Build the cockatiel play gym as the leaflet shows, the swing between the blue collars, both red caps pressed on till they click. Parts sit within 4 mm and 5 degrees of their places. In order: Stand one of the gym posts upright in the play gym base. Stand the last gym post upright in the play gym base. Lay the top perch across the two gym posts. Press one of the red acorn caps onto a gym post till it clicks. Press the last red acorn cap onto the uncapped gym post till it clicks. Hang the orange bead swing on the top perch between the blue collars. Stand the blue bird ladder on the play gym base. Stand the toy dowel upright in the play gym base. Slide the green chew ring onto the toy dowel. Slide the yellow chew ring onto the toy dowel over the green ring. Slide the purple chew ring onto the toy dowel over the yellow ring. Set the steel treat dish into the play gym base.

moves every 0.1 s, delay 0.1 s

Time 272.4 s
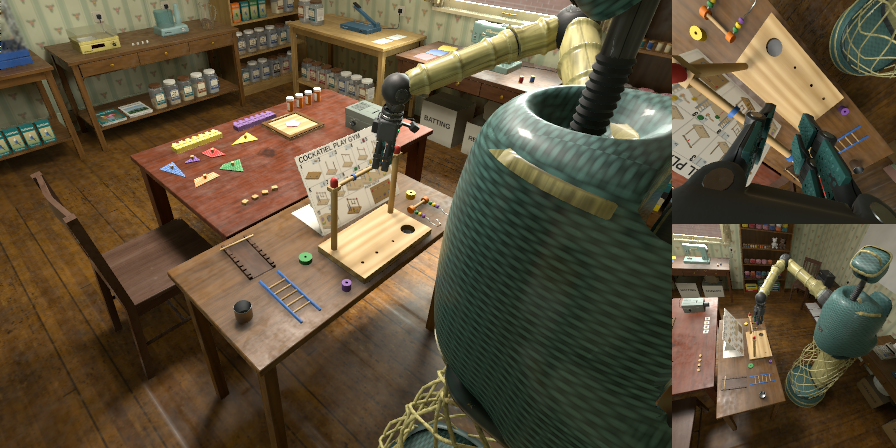C538 R537659536489599504473501404033e654564545

R537527526502483499500e539521490
R536528526502483499500e533522490
R535527527501484499500e532519489
R536527528501484499500e527518489
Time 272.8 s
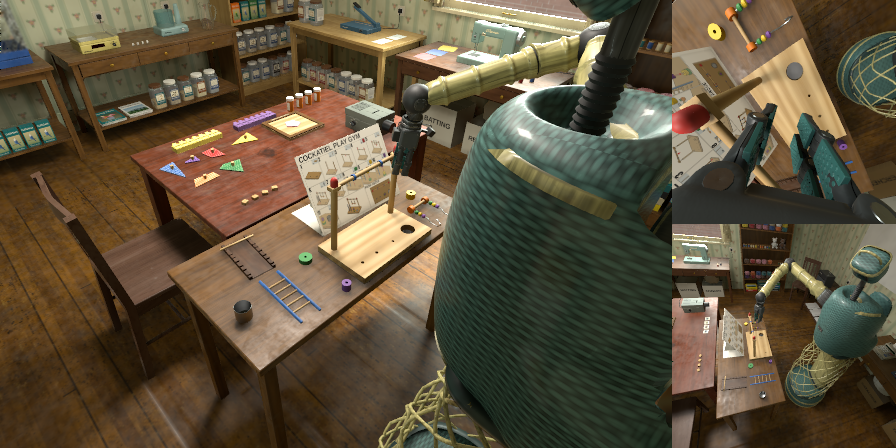C538 R553671547489599503498503400030e672574540

R534528529501483498500e522517491
R533529530501483497500e517514493
R530530531501482497500
R526530531501482497500
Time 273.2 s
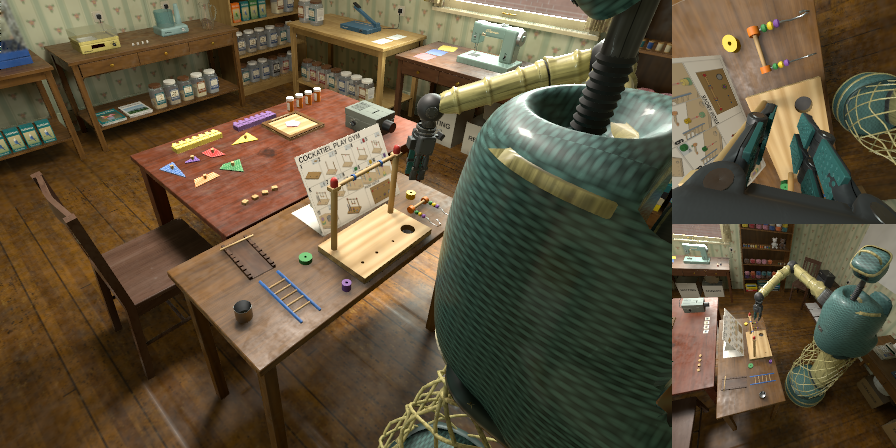C538 R568684560491600501524503403030e682581536

R522531533501482497500
R519534533501482497500
R514536533501483497500
R510539531502483497500e477505512
